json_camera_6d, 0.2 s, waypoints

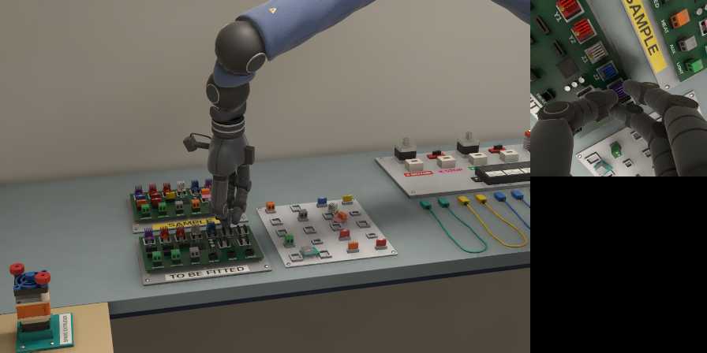R -70 72 1689, -2 86 50, 34 -47 82, 0, tips 0 -12 175, 15 14 178, -15 -3 172. Base. Camera 774, -1 -92 -39
{"arm": {"position": [-0.070, 0.072, 1.689], "rotation": [-0.941, -0.184, 0.284, 0.338, -0.468, 0.817], "gripper": 0.000, "thumb": [0.000, -0.012, 0.175], "index": [0.015, 0.014, 0.178], "middle": [-0.015, -0.003, 0.172]}, "base": [0.000, 0.000, 0.000]}

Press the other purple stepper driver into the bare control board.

{"arm": {"position": [-0.068, 0.075, 1.691], "rotation": [-0.950, -0.172, 0.261, 0.312, -0.480, 0.820], "gripper": 0.000, "thumb": [0.000, 0.017, 0.158], "index": [0.015, -0.015, 0.164], "middle": [-0.015, -0.014, 0.166]}, "base": [0.000, 0.000, 0.000]}
